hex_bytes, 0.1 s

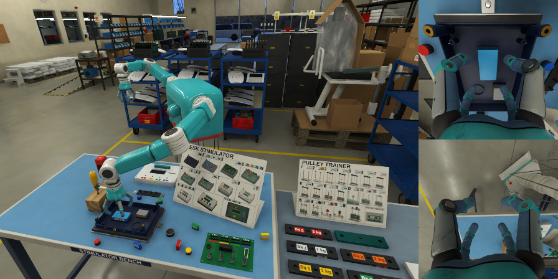R -590 477 1583, 1 100 0, 52 0 -85, 61, tips 0 -37 123, 37 0 123, 0 37 123, -37 0 123. L -420 738 782, -1 100 0, -54 -1 84, 73, tips 0 43 124, 43 0 124, 0 -43 123, -43 0 123. Base. Camera 800, -1 45 89, 100 2 0

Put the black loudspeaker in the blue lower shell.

80080080080080080084E8008008008008008008008008008008008007927557A98017FE7C87848007C17FF7C18007FF80083F7FF83E800801800800800
